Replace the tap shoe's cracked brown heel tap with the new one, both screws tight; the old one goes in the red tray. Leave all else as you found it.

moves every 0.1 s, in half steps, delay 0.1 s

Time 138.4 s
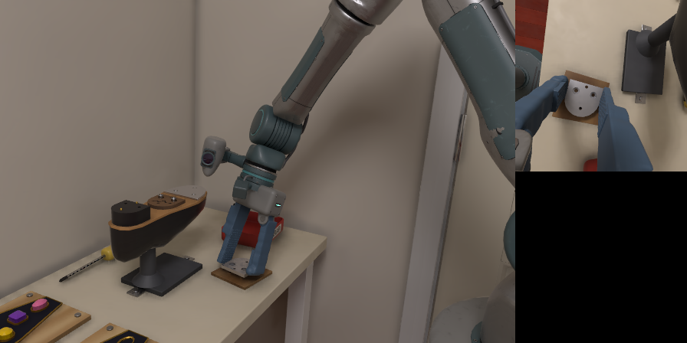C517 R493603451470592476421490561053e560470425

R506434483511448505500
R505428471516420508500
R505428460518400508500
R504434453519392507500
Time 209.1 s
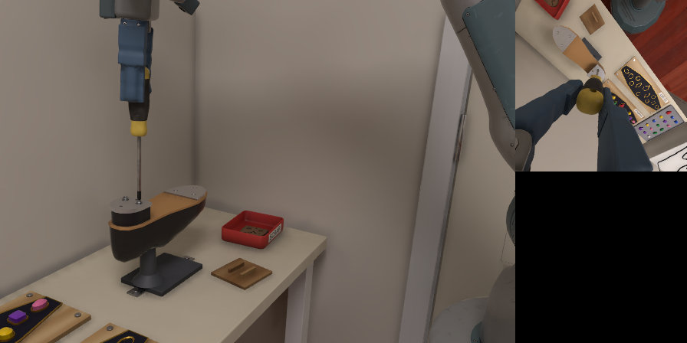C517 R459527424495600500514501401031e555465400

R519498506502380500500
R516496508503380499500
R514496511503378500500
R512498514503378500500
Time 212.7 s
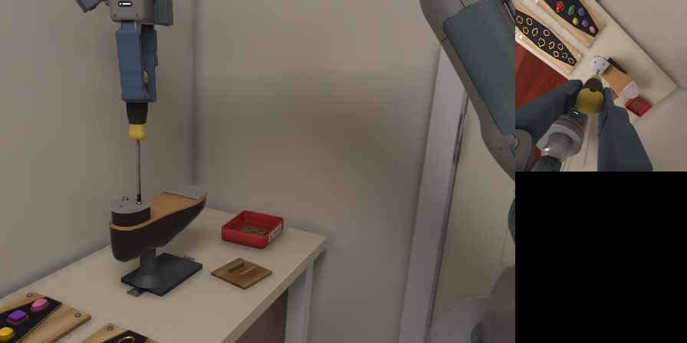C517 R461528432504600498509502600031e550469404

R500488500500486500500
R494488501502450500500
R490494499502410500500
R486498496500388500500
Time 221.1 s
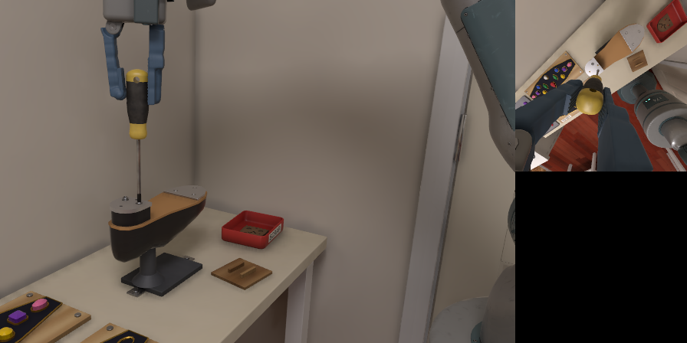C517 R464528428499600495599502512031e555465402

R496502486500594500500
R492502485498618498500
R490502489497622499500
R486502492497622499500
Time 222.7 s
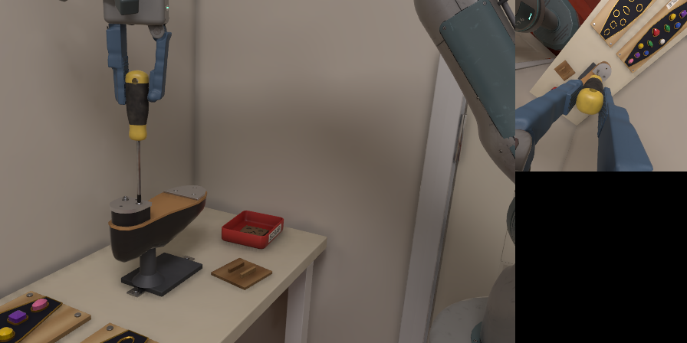C517 R456528430501600503400501510031e547470403

R516502515500622500500
R519502510502622499500
R521502506502622499500
R519502501501622498500
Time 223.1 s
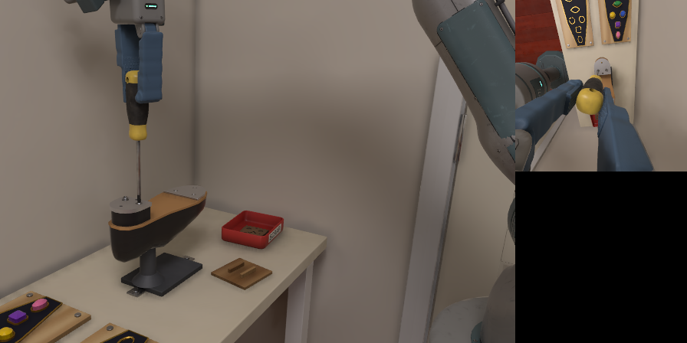C517 R459528433504600500445502584031e547470404

R518502499501614498500
R510502498500572498500
R506502498500528498500
R502502500
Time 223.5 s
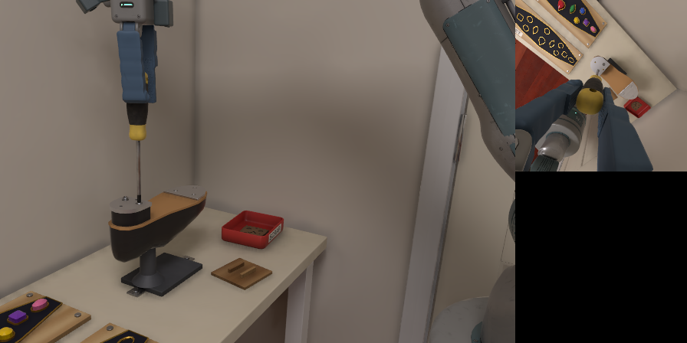C517 R461528432504600498508502600031e549469405

hold
R502500500
R502494500502496500500
R500488500502486500500
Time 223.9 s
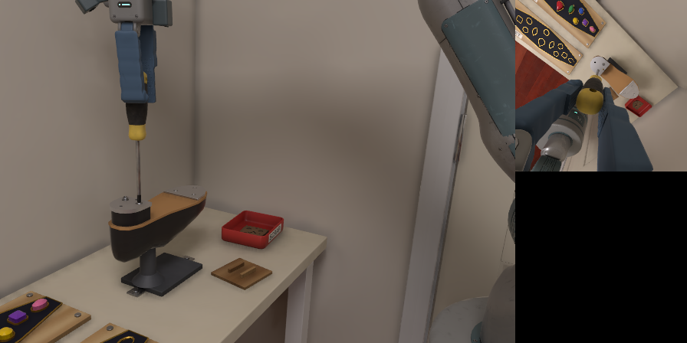C517 R461528432504600498508502600031e549469405

R496486501500450502500
R490492499500410502500
R488496498500388502500
R487498495500382500500
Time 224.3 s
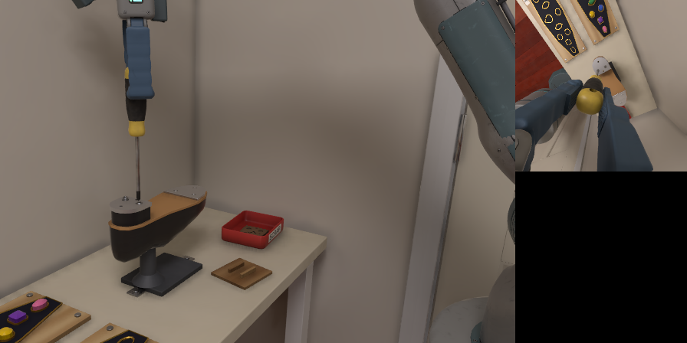C517 R459527432504600501462501593031e548470404

R490496493500380500500
R493496489500380503500
R496496485500380503500
R498496486501380502500
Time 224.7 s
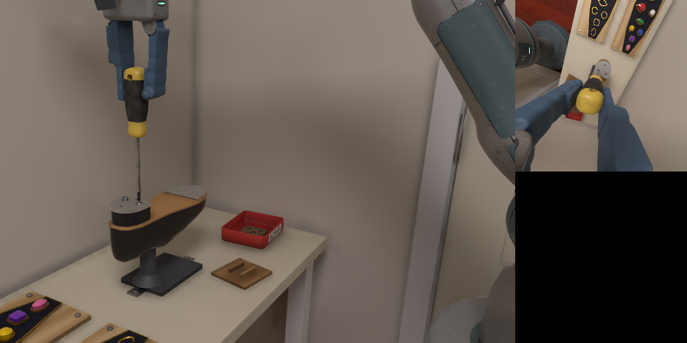C517 R456527430501600504402500518031e548469402

R502498486500380500500
R505498486500380500500
R508496486500380500500
R510496485500380500500
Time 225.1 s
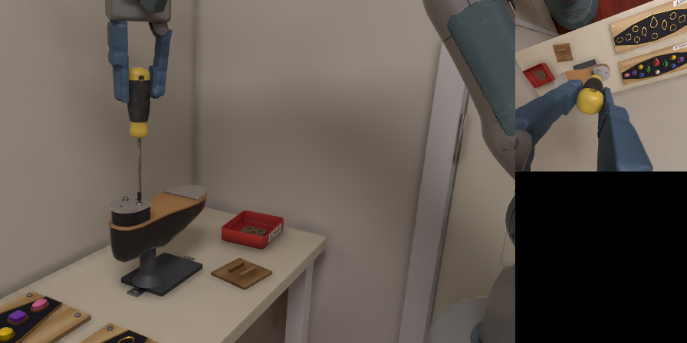C517 R456527427497600503424500435031e551467401

R515498489501380499500
R517496493502380499500
R518496496500380500500
R518496498500380500500
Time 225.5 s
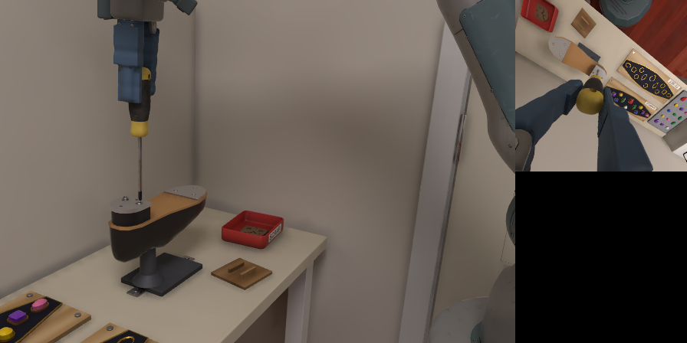C517 R459527425495600501492500400031e554466400

R518496503502380500500
R517496505502380501500
R516498508502380501500
R516498513502380501500
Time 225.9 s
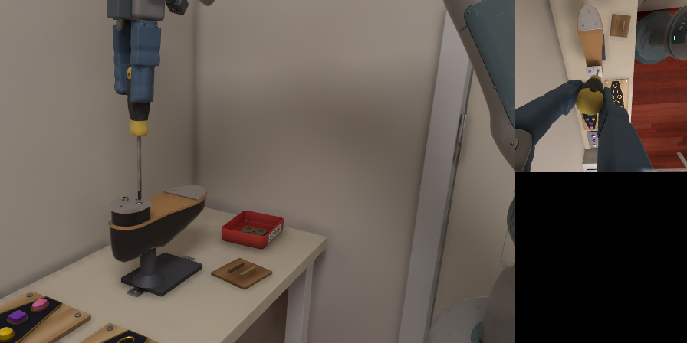C517 R462527425496600496573500431031e556465401

R513498513503380500500
R511498513503388501500
R506500507502428501500
R504502502
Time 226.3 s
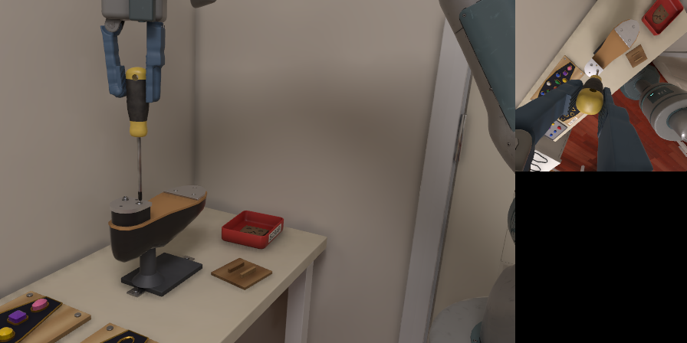C517 R464527428500600495600500507031e555465402

R504506498500496502500
R502506496500508502500
R500504492500548500500
R496502486500594500500
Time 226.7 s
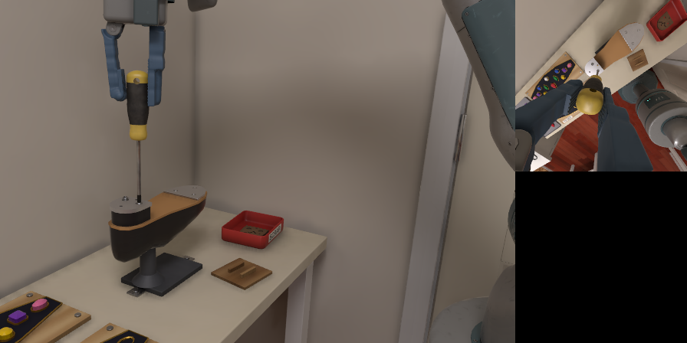C517 R464528427498600496600502498031e556465402

R492502487498616500500
R488500489497622499500
R486500492497622499500
R485502495499622501500
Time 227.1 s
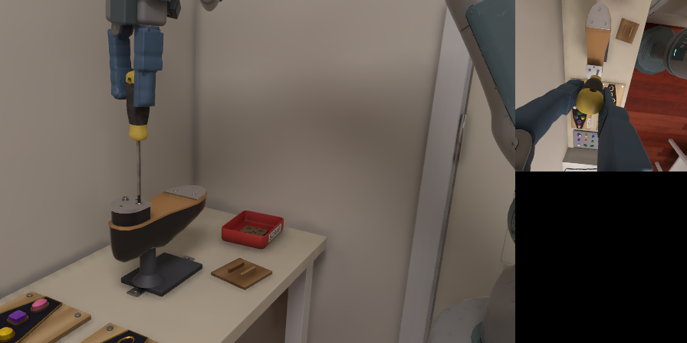C517 R461528425496600498571501429031e556464401

R486502499499622502500
R485502505497622501500
R486500510498622502500
R488502510500622502500
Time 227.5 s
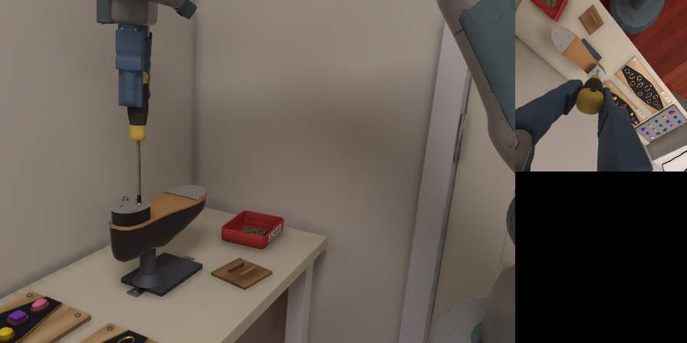C517 R458528425496600501478501402031e552466400

R491502514500622502500
R493502517500622500500
R498502520498622501500
R503502520502622501500
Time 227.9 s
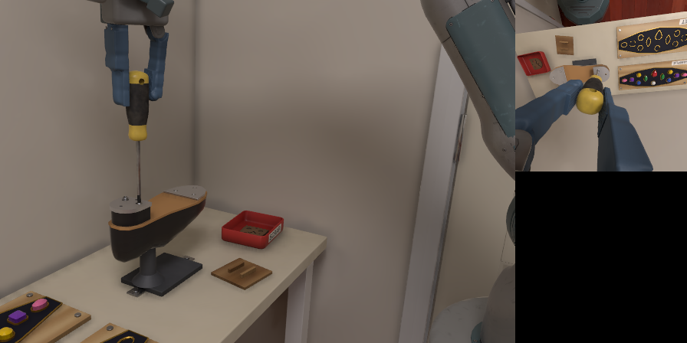C517 R455528428500600503410501456031e548469402

R507500519502622501500
R510502519502622500500
R514502516500622500500
R516502515502622500500
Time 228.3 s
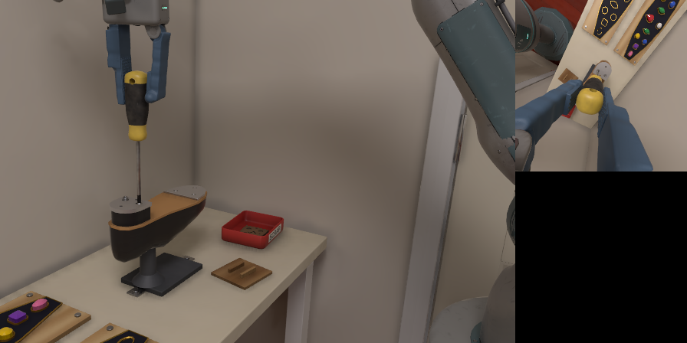C517 R456528431502600503405501532031e547470403

R518500509502622499500
R519500507502622499500
R520500502501622498500
R518500499501614498500
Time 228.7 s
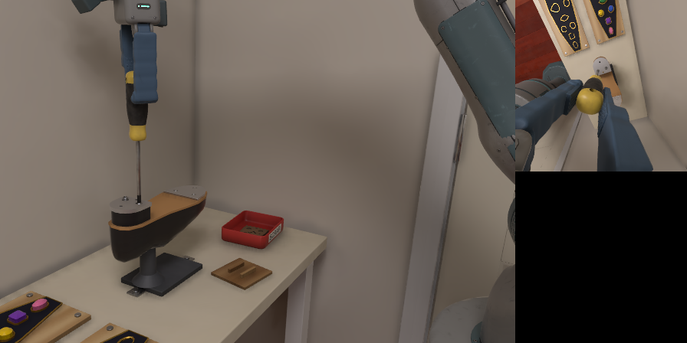C517 R460528433504600499477502597031e548469405

R510500497500570498500
R506500500502526500500
R502500500
hold
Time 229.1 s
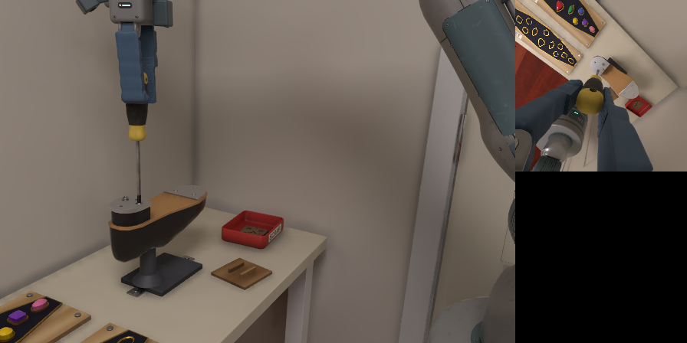C517 R461528432504600498509502600031e549469405

R502500502500498500500
R502494502500496500500
R500486500502486500500
R494486499502448502500
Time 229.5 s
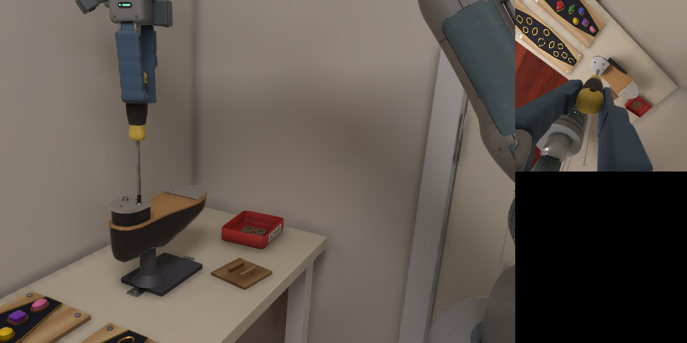C517 R461528433504600499505501600031e549469405

R490492499500408502500
R488496498500386500500
R489496495500382500500
R491496491499382502500
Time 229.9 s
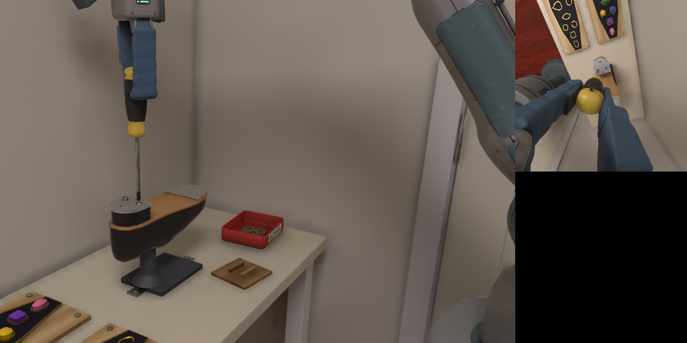C517 R458527432504600502443501582031e547470404

R492496488499380502500
R494496487500380503500
R498498486501380502500
R503496485500380500500
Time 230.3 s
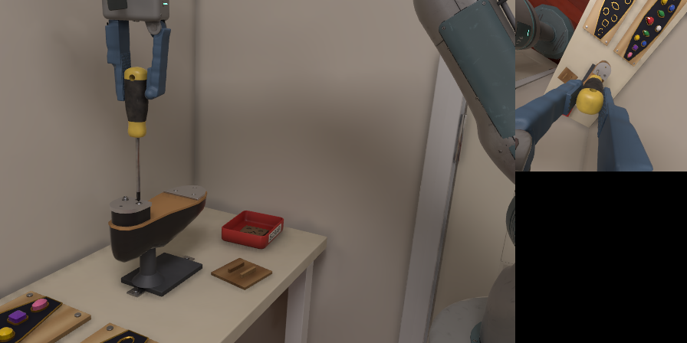C517 R456527429500600504400500496031e548469402

R505496486500380500500
R508498486500380500500
R511496488500380500500
R515496489500380500500
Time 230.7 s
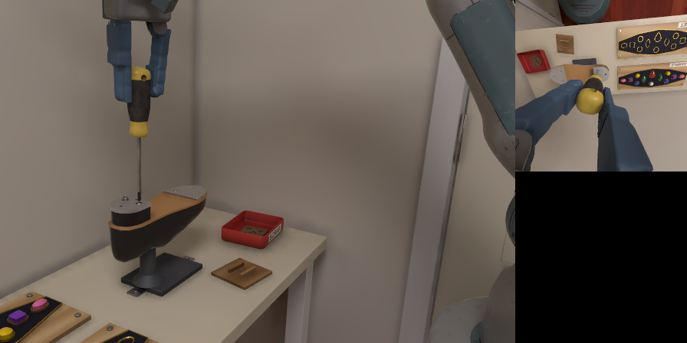C517 R457527426497600503432500427031e551467401

R517496493502380499500
R517498495502380499500
R518498499502380500500
R518496502502380500500
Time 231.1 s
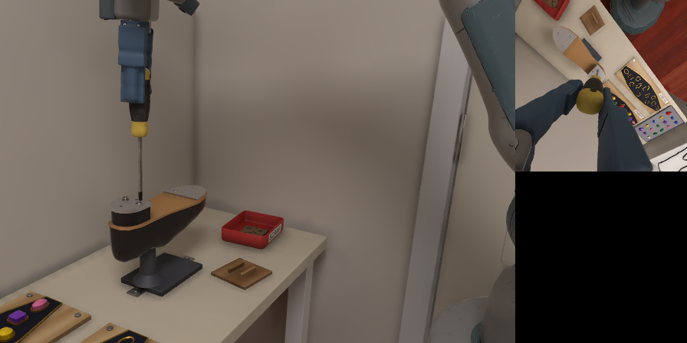C517 R459527425496600500514500401031e554465400

R519496505502378500500
R516498508502378501500
R514498511502380501500
R513496513503380500500
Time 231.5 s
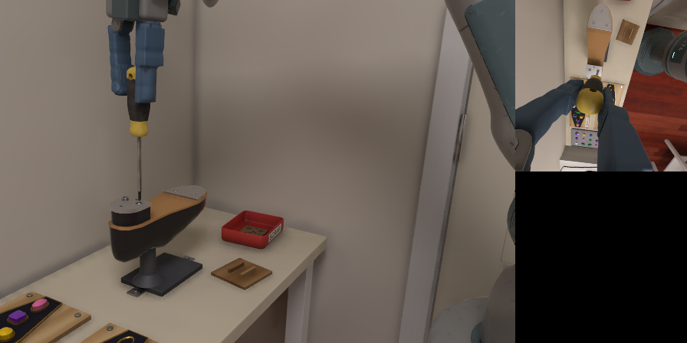C517 R463527426497600496586501450031e556464401

R511496512503388501500
R506498507502430501500
R504498502500474502500
hold
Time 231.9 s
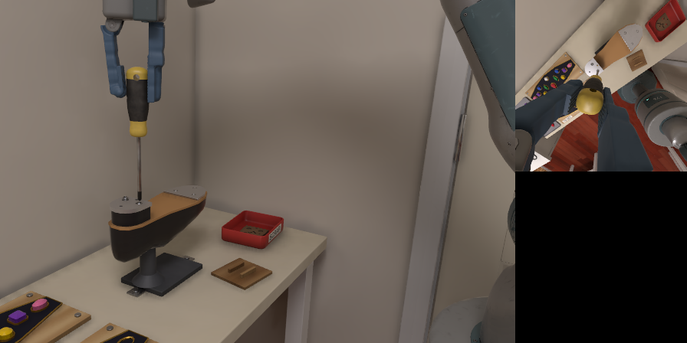C517 R464527428499600496599501512031e555465402

hold
R502500500500500500500
R502504500
R502506500
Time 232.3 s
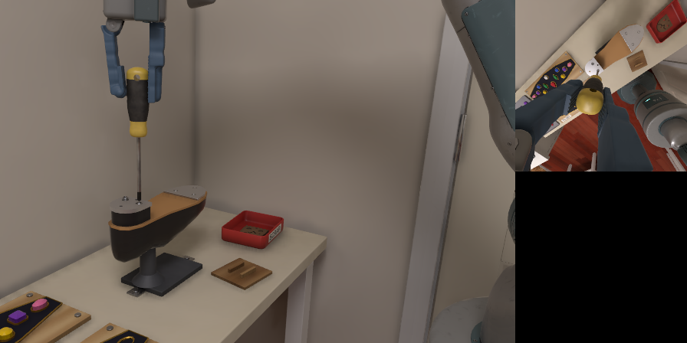C517 R464527428499600495599501512031e556465402

R502506498500508500500
R500504492500548500500
R498500486500594500500
R492500485498616500500
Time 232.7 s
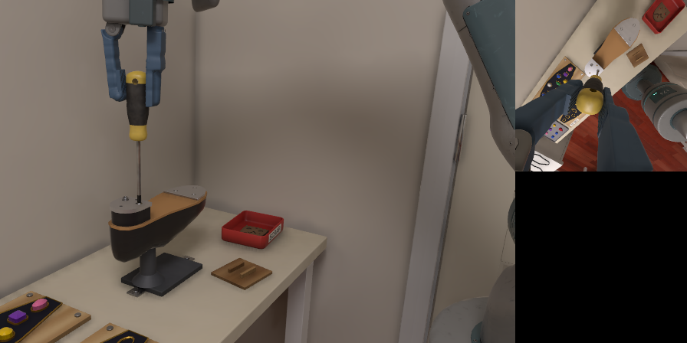C517 R463528426497600497597502478031e556464401

R490500489497620499500
R486500492497620499500
R485500495497620500500
R486500500497620500500
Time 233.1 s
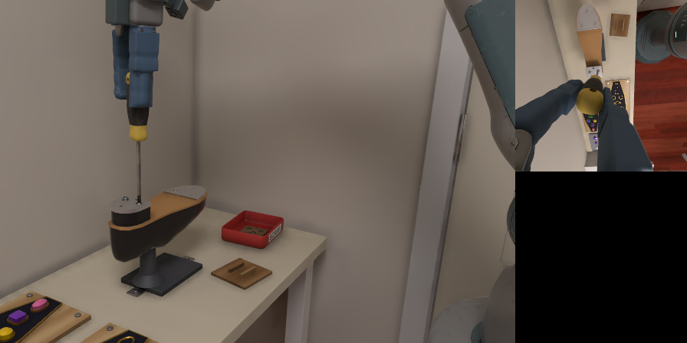C517 R461528424496600499554501416031e556464400

R486500503497622501500
R486500508498622502500
R488500510498620502500
R491500515499620502500
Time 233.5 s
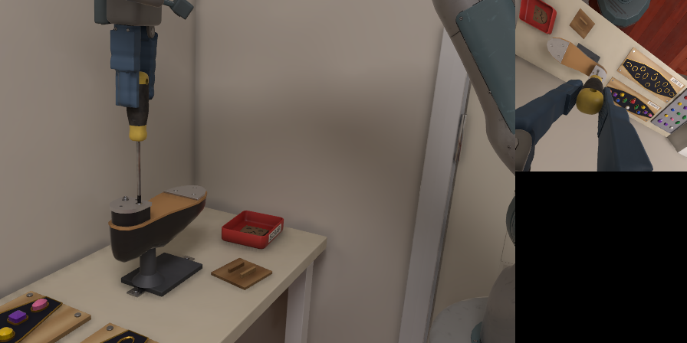C517 R457528425497600502467501406031e552466400

R495500516498620501500
R497500518498620501500
R501500518500620500500
R507500519500622500500
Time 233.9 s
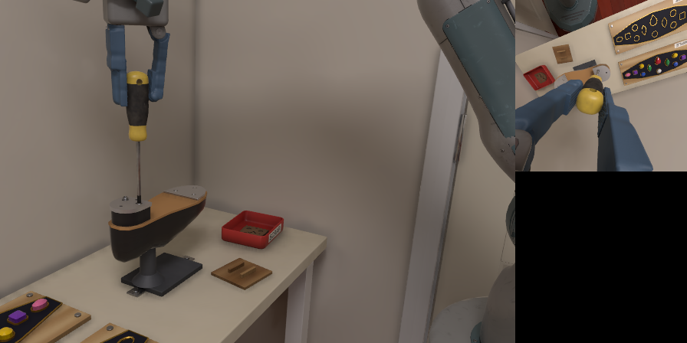C517 R455528428500600503406501466031e548469402

R510500518500622500500
R514500516500622500500
R516500513502618500500
R515500508502590499500
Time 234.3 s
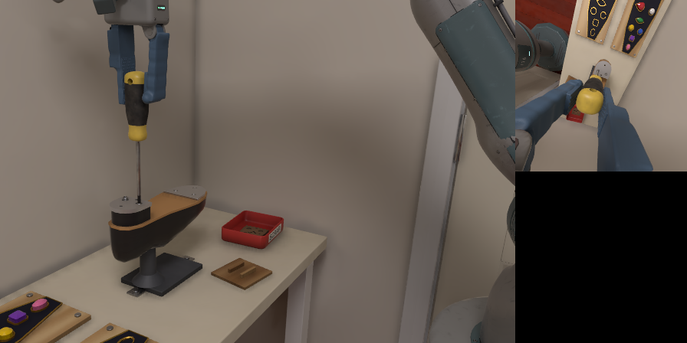C517 R457528432503600502419501559031e547470404

R512500505500560500500
R501498499500490500500
hold
hold
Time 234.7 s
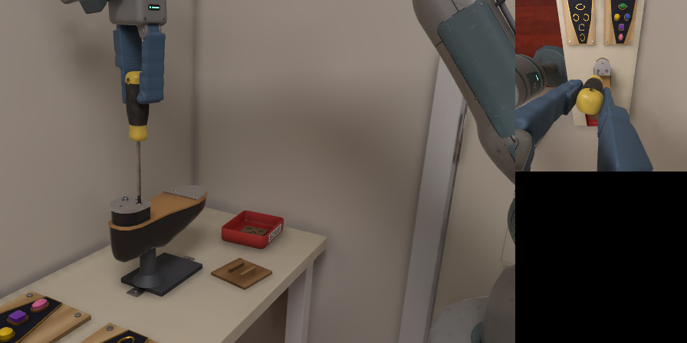C517 R458528432503600502426501567031e547470404

hold
R504498501
R504496501
R503490500
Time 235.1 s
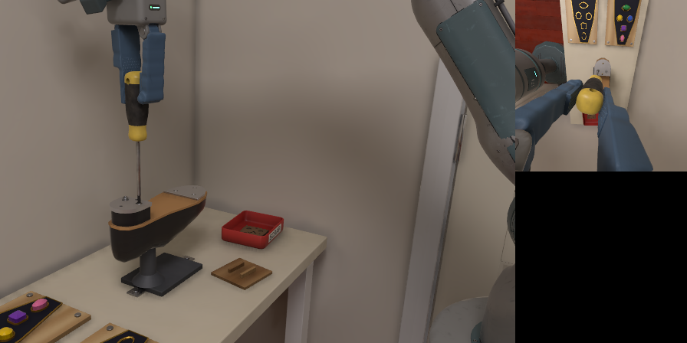C517 R458528432503600502425501566031e547470404

R503482500500498500500
R503480500500482500500
R504484501499462499500
R504488502497434500500
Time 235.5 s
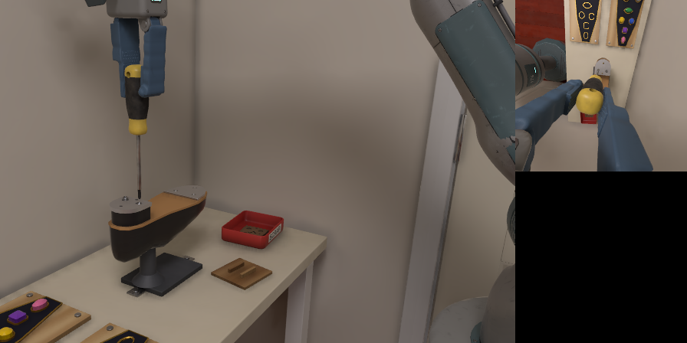C517 R457526432503600502419502559031e547470404

R501492502496408501500
R503492501496394500500
R503494501495390498500
R503494504496388499500
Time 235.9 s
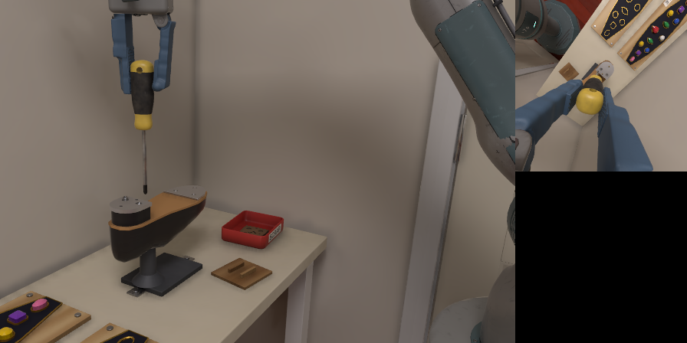C517 R457525432503600501400503495031e547470404

R502496504494386500500
R503496503494386499500
R502496501496386500500
R502496501497386500500
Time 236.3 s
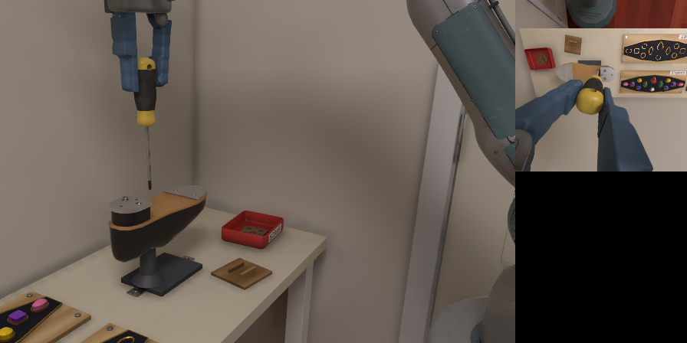C517 R457524433503600499438501422031e546471405

R503496501496388501500
R503496501496388501500
R502496504496386502500
R504496503498386502500
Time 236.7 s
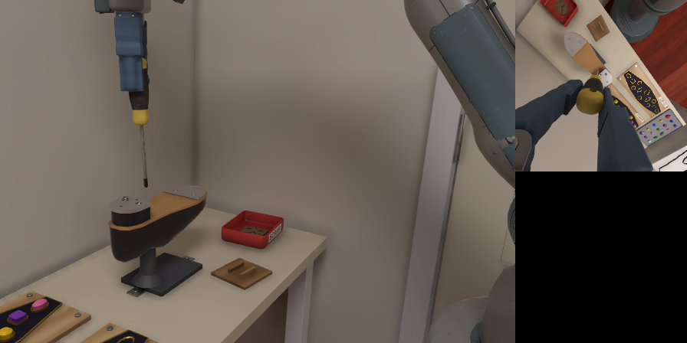C517 R457524433503600498516498401031e545472406

R503496504497386501500
R502496501498386503500
R502498503497386502500
R504496503497386504500
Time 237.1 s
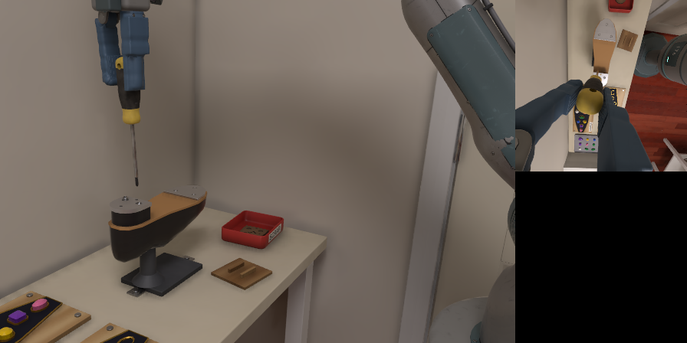C517 R457524434503600497585496447031e545472406

R503498503497388505500
R502498502496388504500
R502498502498388504500
R501498502496392505500
